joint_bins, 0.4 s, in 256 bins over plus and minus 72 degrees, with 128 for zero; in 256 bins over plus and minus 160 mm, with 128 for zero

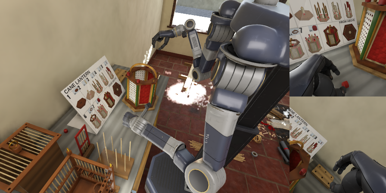R joints 83 20 -31 121 59 -92 -34, 401 -370 337, 36 8 -93, 91 19 37, 27, tips 15 26 124, 24 67 126, 7 67 125, -10 40 66, -21 39 60. L joints 86 30 -122 88 61 -29 6, 395 49 56, -15 -58 -80, -97 24 1, 18, tips 15 -23 124, 16 -71 126, 6 -43 74, -10 -40 66, -22 -39 60. Torso joints 723. Base. Camera 233 607 735, 16 -74 -65, -95 -29 9

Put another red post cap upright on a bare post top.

128 128 128 128 128 128 128 72 128 128 128 128 128 128 128 128 128 128 128 128 128 128 128 129 126 127 126 126 130 129 50 128 128 128 128 128 128 128 128 128 128 128 128 128 128 128 128 128 128 128
